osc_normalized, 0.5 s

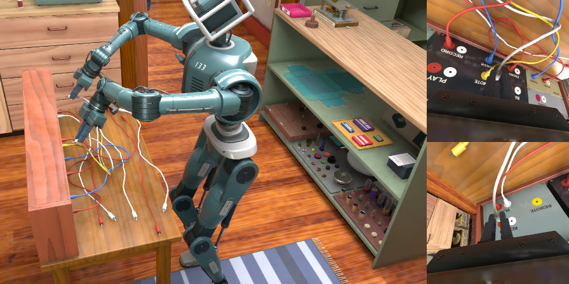R 533 -315 1008, 57 -13 -81, 23 97 0, 11. L 543 6 1012, 55 16 -82, -26 97 1, 11. Base. Camera 618 1392 1979, -32 -75 -58, -94 35 7

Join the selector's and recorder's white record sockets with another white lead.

[0.143, 0.053, 0.039, -0.002, 0.002, 0.288, 1.00, 0.118, -0.509, -0.223, -0.014, 0.003, -0.373, 1.00, 0.000, 0.000, 0.000]
